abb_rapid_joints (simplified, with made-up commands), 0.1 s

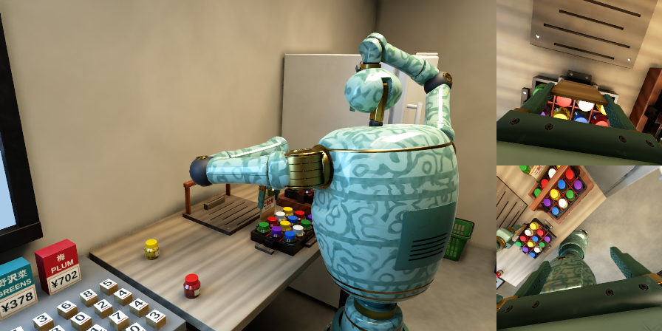R joints 148 39 -85 105 -100 146 -162, 332 -169 452, 0 0 -100, 0 -100 0, 110. L joints 86 48 -79 133 119 -125 -23, 393 188 112, 13 8 -99, 50 -87 0, 89. Torso joints 281. Base. Camera -701 730 642, 88 -37 -31, -38 -92 1
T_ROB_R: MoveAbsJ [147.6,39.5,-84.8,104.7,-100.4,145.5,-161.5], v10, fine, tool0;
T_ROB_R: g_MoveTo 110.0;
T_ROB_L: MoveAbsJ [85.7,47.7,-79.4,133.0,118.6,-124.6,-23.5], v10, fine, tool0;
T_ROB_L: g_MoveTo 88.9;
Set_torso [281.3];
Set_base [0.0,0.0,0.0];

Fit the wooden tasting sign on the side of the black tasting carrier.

T_ROB_R: MoveAbsJ [147.5,39.5,-84.8,104.8,-100.4,145.4,-161.4], v10, fine, tool0;
T_ROB_L: MoveAbsJ [82.4,47.6,-78.5,132.7,116.0,-124.9,-24.0], v150, fine, tool0;
T_ROB_L: g_MoveTo 79.0;
